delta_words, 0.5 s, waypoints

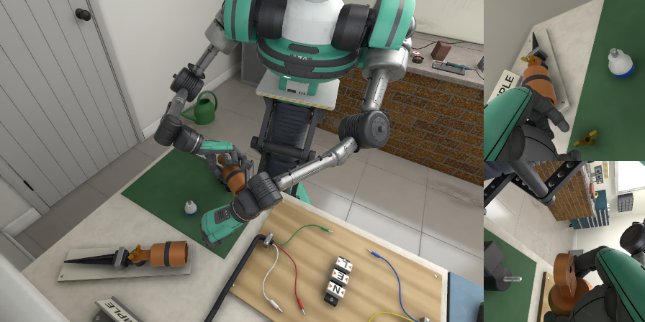R -13 556 473, 43 78 -45, 81 -12 57, 33, tips 20 24 124, 24 69 125, 7 74 124, -10 44 55, -22 42 51. L -46 611 311, 0 100 0, 99 0 16, 14, tips 15 -27 124, 15 -67 125, 6 -43 74, -10 -40 66, -21 -39 60. Base. Camera 1481, 2 72 69, 100 -3 0

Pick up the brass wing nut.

R right 0 close 15t497536485i499490498m498478491r500499501l501500501 L down 24 away 1 cw 1 close 9t500494499i500504500m500500499r500499500l500501500 B500500500
